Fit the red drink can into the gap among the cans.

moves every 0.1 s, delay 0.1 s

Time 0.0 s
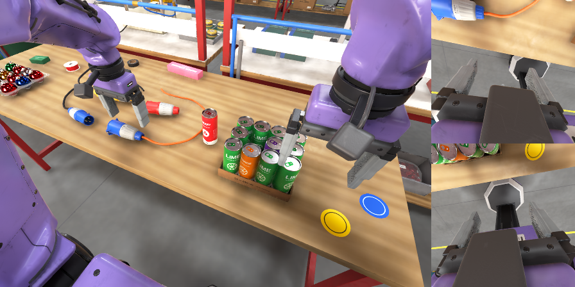C547 R539566295500600500592500460094e598521236 L440589353500600500592500460094e452504276

hold
R504500498 L509500504e510502504
R511500495 L524501512e522506510
R517500493 L542502521e529510516
R522500491 L556502528
R523500491 L564503531
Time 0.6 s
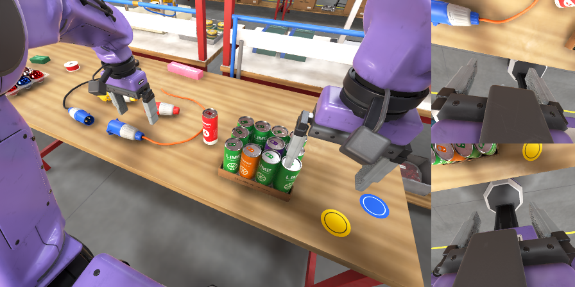C547 R542566294500600500592500460094e600521235 L447589357500600500592500460094e457506278

R522500490 L567504533
R521500490 L568504533
R521500490 L569504534
R518500492 L568505533
L565507532
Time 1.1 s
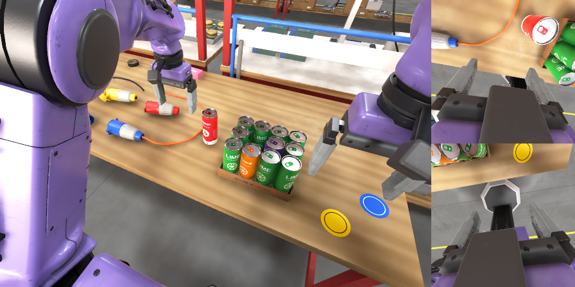C547 R551566290500600500592500460094e605523228 L473590370499600500592500460094e467512288

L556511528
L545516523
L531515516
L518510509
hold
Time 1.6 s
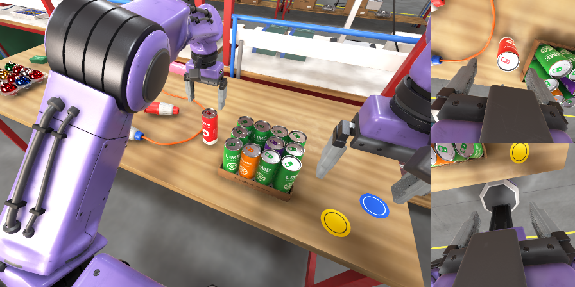C547 R552566289500600500592500460094e607524226 L491595379499600499592500460094e473522299

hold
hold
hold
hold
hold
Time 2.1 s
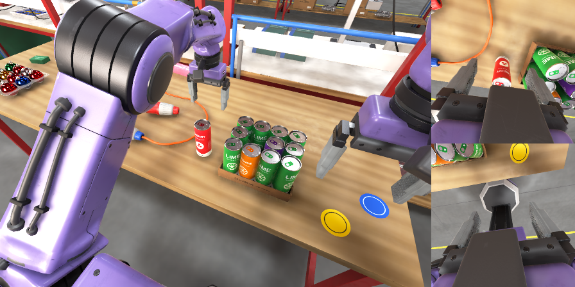C547 R552566289500600500592500460094e607524226 L493596380500600500592500460094e474523300

hold
L496500489
L493500477
L490500466
L489499461e491475468
